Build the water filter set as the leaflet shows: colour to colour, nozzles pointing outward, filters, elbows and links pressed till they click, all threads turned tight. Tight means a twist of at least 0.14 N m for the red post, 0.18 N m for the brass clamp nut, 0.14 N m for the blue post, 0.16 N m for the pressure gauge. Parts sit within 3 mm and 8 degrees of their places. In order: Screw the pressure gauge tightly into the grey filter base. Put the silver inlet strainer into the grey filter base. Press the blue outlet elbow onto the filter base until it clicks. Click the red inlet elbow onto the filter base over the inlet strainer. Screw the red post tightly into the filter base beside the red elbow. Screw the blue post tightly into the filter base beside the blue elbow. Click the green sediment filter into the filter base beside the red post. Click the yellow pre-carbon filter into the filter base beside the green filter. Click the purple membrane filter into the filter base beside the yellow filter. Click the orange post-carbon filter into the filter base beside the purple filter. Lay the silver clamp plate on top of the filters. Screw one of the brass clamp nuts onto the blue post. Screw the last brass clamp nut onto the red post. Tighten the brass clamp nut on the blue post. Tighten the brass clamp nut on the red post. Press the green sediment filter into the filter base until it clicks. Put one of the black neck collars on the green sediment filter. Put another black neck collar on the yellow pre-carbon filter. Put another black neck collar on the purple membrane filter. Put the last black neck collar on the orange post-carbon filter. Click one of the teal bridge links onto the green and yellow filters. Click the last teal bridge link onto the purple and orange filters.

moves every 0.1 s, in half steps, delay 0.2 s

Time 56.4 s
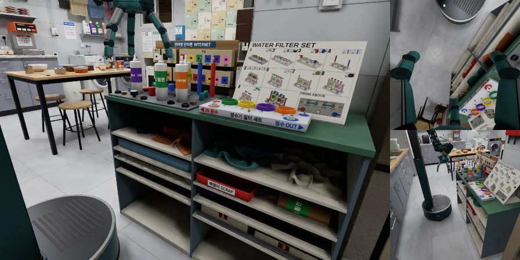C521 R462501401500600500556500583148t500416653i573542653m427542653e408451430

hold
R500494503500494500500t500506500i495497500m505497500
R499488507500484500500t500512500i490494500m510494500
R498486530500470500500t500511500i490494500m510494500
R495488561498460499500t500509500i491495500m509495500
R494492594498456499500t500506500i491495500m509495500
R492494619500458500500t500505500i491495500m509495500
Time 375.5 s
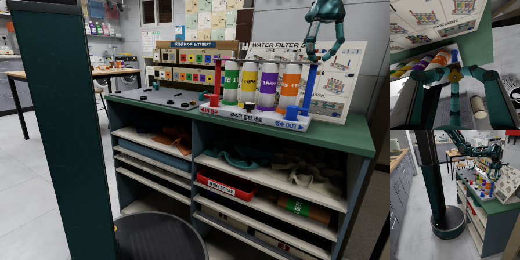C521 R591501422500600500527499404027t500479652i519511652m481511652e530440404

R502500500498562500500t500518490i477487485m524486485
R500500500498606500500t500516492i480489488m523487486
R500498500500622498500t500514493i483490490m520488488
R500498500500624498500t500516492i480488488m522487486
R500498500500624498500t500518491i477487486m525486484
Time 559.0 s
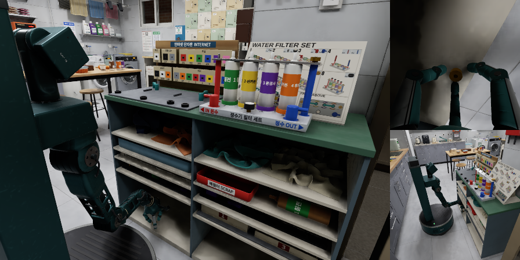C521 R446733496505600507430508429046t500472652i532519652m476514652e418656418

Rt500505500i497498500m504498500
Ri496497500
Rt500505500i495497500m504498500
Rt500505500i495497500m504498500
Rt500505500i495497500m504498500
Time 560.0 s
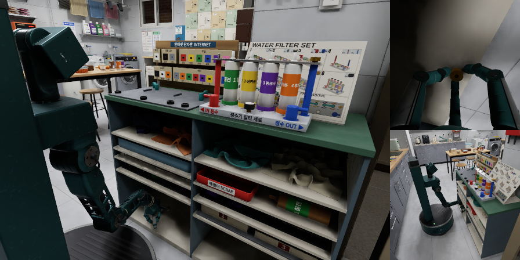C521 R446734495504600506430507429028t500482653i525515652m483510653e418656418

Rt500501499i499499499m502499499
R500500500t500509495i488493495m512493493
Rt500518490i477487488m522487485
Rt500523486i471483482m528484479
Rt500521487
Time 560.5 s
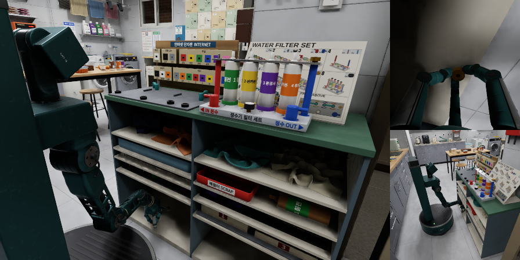C521 R446734495504600506430507429021t500486652i523513652m486508653e418656418

hold
Rt500520488i471483482m526485481
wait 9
R499496498503500497500m527486481
R497492497507502495500m527486481
R494486492510504493500m527486481
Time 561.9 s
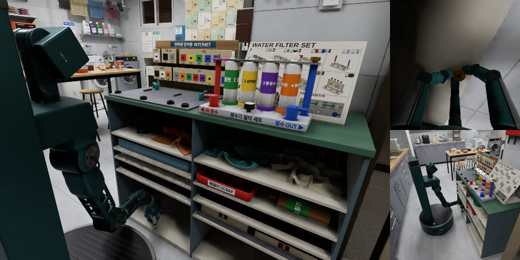C521 R446734495504600506430507429018t500488651i522513652m488507652e418656418

R491484489510506493500m527487481
R486486482t500519489m527487481
R481486478504502498500m527487481
R471482463502504499500m527487481
R455476448502506499500m527487481
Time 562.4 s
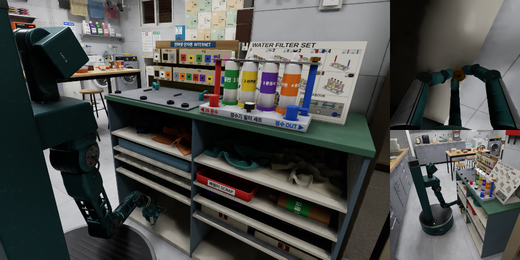C521 R444730493509599513428515432018t500488651i522513652m488507651e415658411

R446470436504506498500m527487481
R442468432504506498500i470483481m527487481
R445470435504506500500m527487481
R450474441503506501500m527487481
R461480456502504499500m527487481
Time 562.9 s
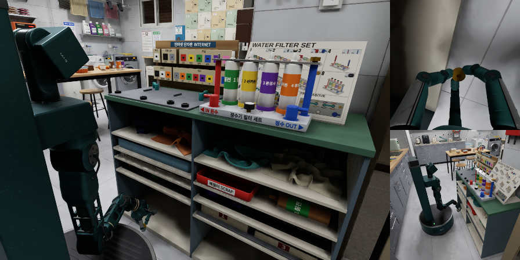C521 R433724479511598515426518436018t500488651i522513652m488507651e413660394

R475486472t501519489m527488481
R488494488500502500500t501519489m527488481
Rt501519489m527488481
Rt501519489m527488481
R500500500t501519489m527488481
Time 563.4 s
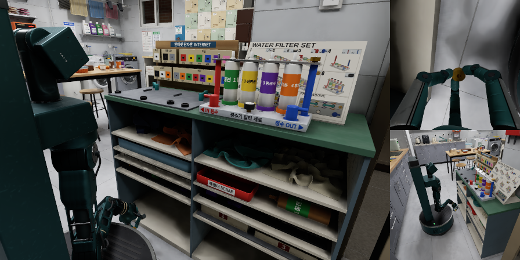C521 R424719469512598517424520439018t500488651i522513652m488507651e414659384

Rt501519489m527488481
Rt501519489m527488481
Rt501519489m527488481
R500496500t501519489m527488481
R500490500t501519489m528488481e500490500
R500484500t501519489m528488481e500482500
R500478500t501519489m528489481e500474500
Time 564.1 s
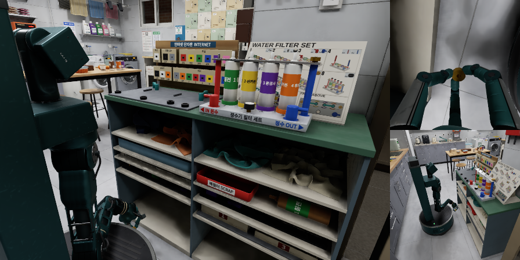C521 R424718469512598517423520439018t500488651i522513652m488507651e414659384

R500470500t501519489m528489481e500470500
R500464500t501519489m528489481e500464500
R500458500t501519489m528489481e500460500
R500452500t501519489m528489481e500458500
R500446500t501519489m528489481e499458498
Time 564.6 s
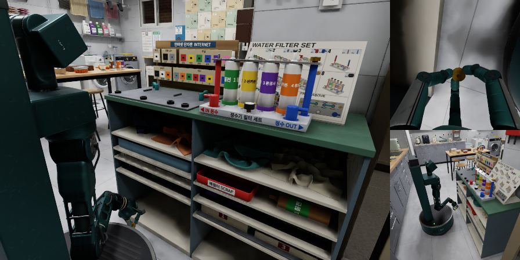C521 R424711469512598517423520439018t500488651i522513652m488507651e414652384

R500450500t501519489m528489481e499458498
R500458500t501519489i470483480m528489481e500458500
R500462500t501519489i469483480m528489481e500458500
R500460500t501518489i470483481m528489481e500458500
R500458500t501519489i470484481m528489481e500458500
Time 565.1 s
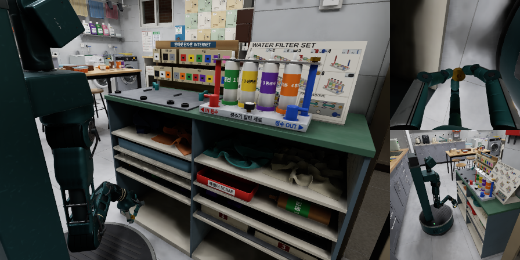C521 R424698469512598517423520439018t500488651i522513652m488507651e414641384

R500456500t501519489m528489481e500458500
R500456500t501519489m528489481e500458500
R500458500t501518489m528489481e500458500
R500460500t501518489m528489481e500458500
R500458500t501518490m528489482e500458500
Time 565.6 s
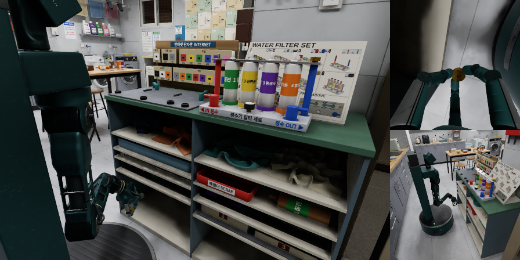C521 R424687469512598517424520439018t500488651i522513652m488507651e414630384

R500456500t501518490i470483481m528490482e500458500
R500458500t501518490m528490482e500458500
R500460500t501519490m528490482e500458500
R500456500t501518490m528490482e500458500
R500456500t501519489i470483480m528490481e500458500
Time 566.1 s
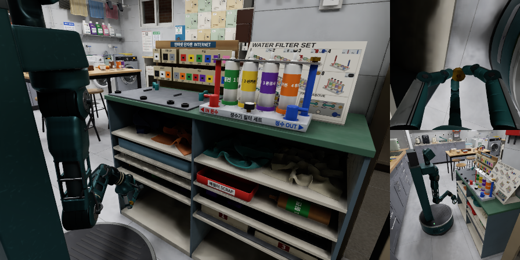C521 R424676469512598517423520439018t500488651i522513652m488507652e414619384

R500458500t501519489m528490481e500458500
R500460500t501519490m528490482e500458500
R500458500t501519489i470484481m528490482e500458500
R500458500t501519489m528490482e500458500
R500458500t501519489m528490482e500458500
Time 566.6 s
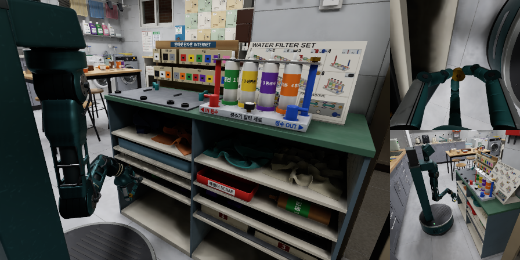C521 R424665469512598517423520439018t500488652i522513651m488507652e414608384

R500456500t501519489m528490482e500458500
R500458500t501519489m528490482e500458500
R500460500t501519489m528490482e500458500
R500458500t501518489m528490482e500458500
R501458502t501518489m528490482e500458500
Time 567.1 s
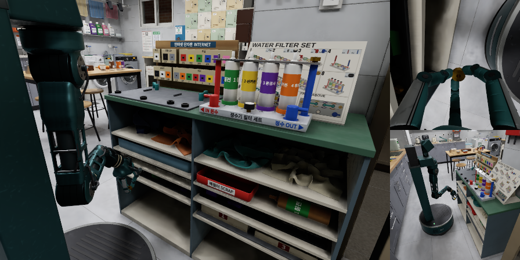C521 R424654469512598517423520439018t500488652i522513651m488507652e414597384

R500458500t501518489m528490482e500458500
R500458500t501518490m528490482e500458500
R500456500t501518490m528490482e500458500
R500458500t501518490m528490482e500458500
R500458500t501518490m528490482e500458500
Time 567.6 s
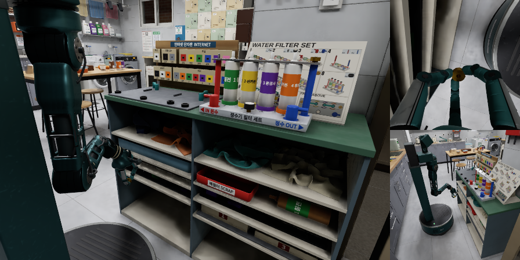C521 R424643469512598517424520439018t500488651i522513651m488507652e414586384

R500456500t501518490m527490482e500458500
R500458500t501518490m527490482e500458500
R500458500t501518490m527490482e500458500
R500458500t501518490m527490482e500458500
R500458500t501518490m527490482e500458500
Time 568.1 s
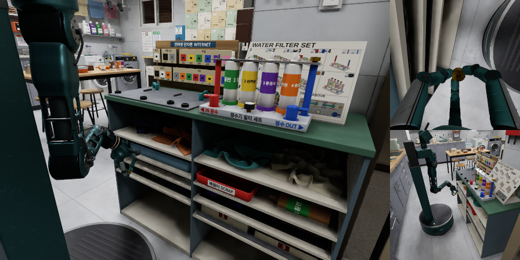C521 R424632469512598517423520439018t500488651i522513651m488507652e414575384

R500462500t501518490m527491482e500458500
R500466500t501518490m527491482e500458500
R500470500t501518490m527491482e500458500
R500476500t501518490m527491482e500468500
R500484500t501518490m527491483e500482500
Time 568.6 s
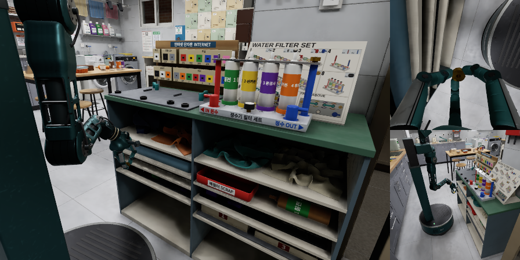C521 R424622469512598517423520439018t500488651i522513651m488507651e414564384

R500490500t501518490m527491483e500492500
Rt501518490m527491483
Rt501518490m527491483
Rt501518490m527491483
Rt501518490m527491483
Rt501518490m527491483
R500498500t501518490m527491483
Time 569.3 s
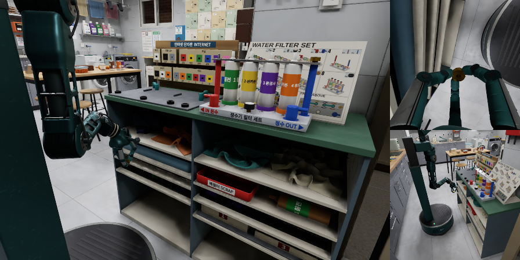C521 R424619469512598517423520439018t500488651i522513651m488507651e414559384

R500494500t501518490m527491483
R500486500t501518490m527491483e500488500
R500478500t501518490m527491482e500478500
R500472500t501518490m527491482e500468500
R500466500t501518490m527491482e500464500
R500460500t501518491m527491483e500458500
R500454500t501518491m527491483e500456500
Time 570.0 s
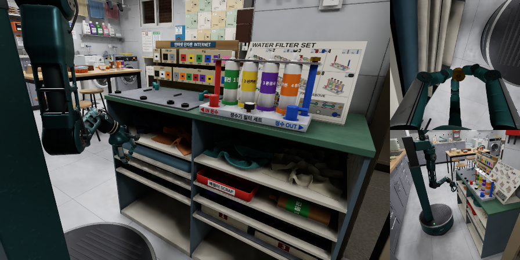C521 R424615469512598517423520439018t500488651i522513651m488507651e414555384

R500448500t501518490i470483480m527491483e499456498
R500444500t501518490m527491483e499458498
R500450500t501518490m527491483e499458498
R500458500t501518490m527492483e500458500
R500460500t501518490m527492483e500458500
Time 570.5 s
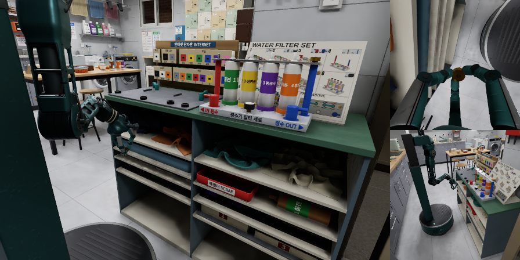C521 R424602469512598517423520439018t500488652i522513651m488507651e414544384

R500458500t501518490m527492483e500458500
R500456500t502518490m527492483e500458500
R500458500t502518489m527492483e500458500
R500458500t502518489m527492483e500458500
R500458500t502518489m527492483e500458500
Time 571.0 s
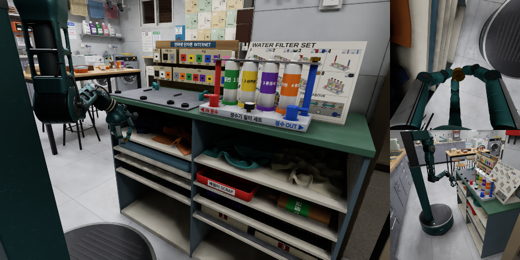C521 R424591469512598517423520439018t500488652i522513651m488507651e414533384

R500458500t502518490m527492483e500458500
R500456500t502518490m527492483e500458500
R500456500t502518490m527492483e500458500
R500458500t502518490m527492483e500458500
R500460500t502518490m527492483e500458500
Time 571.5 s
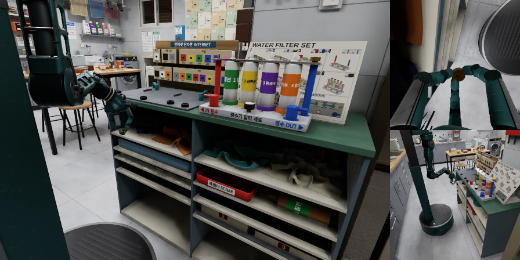C521 R424580469512598517424520439018t500488652i522513651m488507651e414522384

R500460500t502518490m527492483e500458500
R500456500t502517490m527492483e500458500
R500456500t502517490m527492483e500458500
R500458500t502517490m527492483e500458500
R500460500t502518490m527492483e500458500
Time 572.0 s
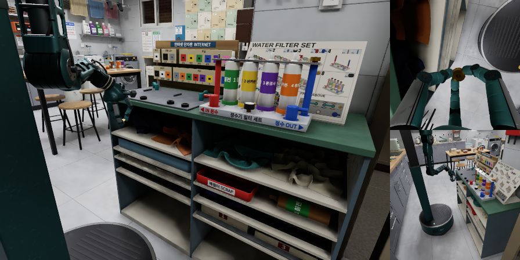C521 R424569469512598517423520439018t500488652i522513651m488507651e414511384

R500456500t502518490m527492483e500458500
R500456500t502518490m527492483e500458500
R500460500t502517490m527492483e500458500
R500460500t502517490m527492483e500458500
R500456500t502517490m527492483e500458500
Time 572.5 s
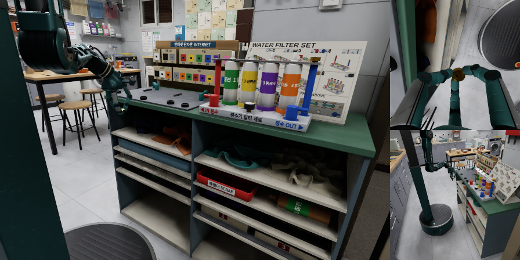C521 R424558469512598517424520439018t500488652i522513651m488507651e414500384

R500456500t502518490m527492483e500458500
R500458500t502517490m527492483e500458500
R500460500t502517490m527492483e500458500
R500458500t502517490m527493483e500458500
R500456500t502517490m527493483e500458500
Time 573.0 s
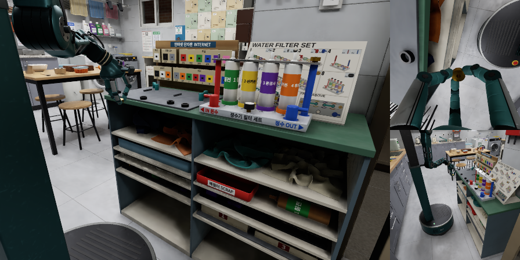C521 R424547469512598517423520439018t500488651i522513651m488507651e414489384

R500458500t502517491m527493484e500458500
R500458500t502517491m527493484e500458500
R500458500t502517491m527493484e500458500
R500458500t502518490m527493484e500458500
R500462500t502518490m527493484e500458500
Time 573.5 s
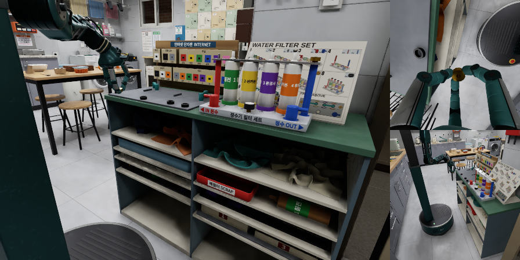C521 R424536469512598517423520439018t500487652i522513651m488507652e414478384

R500468500t502518490m527493484e500458500
R500474500t502517490m527493484e500464500
R500482500t502517490m527493484e500476500
R500490500t502517490m527493484e500490500
Rt502517490m527493484
